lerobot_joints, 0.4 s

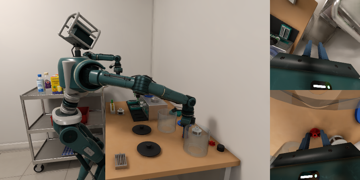R joints 84 59 -111 52 -75 68 -130, 498 -548 17, 0 0 -100, 86 51 0, 36. L joints 118 59 -115 100 104 -87 37, 458 314 212, -1 0 -100, 1 100 0, 22. Torso joints 364. Base. Camera -182 -1109 504, 49 83 -25, 86 -51 0
{"right_j1.pos": 84.3, "right_j2.pos": 58.6, "right_j3.pos": -111.4, "right_j4.pos": 51.6, "right_j5.pos": -75.4, "right_j6.pos": 67.9, "right_j7.pos": -129.6, "right_grip.pos": 32, "left_j1.pos": 117.6, "left_j2.pos": 58.6, "left_j3.pos": -115.1, "left_j4.pos": 100.0, "left_j5.pos": 104.0, "left_j6.pos": -86.8, "left_j7.pos": 37.4, "left_grip.pos": 20, "t1.pos": 363.8, "forward.pos": 0.0, "left.pos": 0.0, "turn_left.pos": 0.0}

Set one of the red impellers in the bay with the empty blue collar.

{"right_j1.pos": 91.6, "right_j2.pos": 60.8, "right_j3.pos": -114.4, "right_j4.pos": 55.9, "right_j5.pos": -76.1, "right_j6.pos": 71.8, "right_j7.pos": -129.0, "right_grip.pos": 23, "left_j1.pos": 117.5, "left_j2.pos": 58.6, "left_j3.pos": -115.1, "left_j4.pos": 100.1, "left_j5.pos": 103.9, "left_j6.pos": -86.6, "left_j7.pos": 37.4, "left_grip.pos": 20, "t1.pos": 364.9, "forward.pos": 0.0, "left.pos": 0.0, "turn_left.pos": 0.0}
